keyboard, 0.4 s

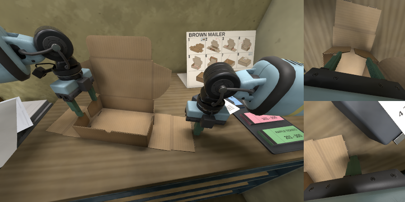R 164 339 235, 0 100 0, 99 0 -16, 0. L -241 271 303, 0 100 3, 19 -3 98, 74. Base. Head -1 40. Camera 354, 0 64 77, 100 0 0

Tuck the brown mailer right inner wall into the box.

R> a11 r6 w1 j2 L> z2
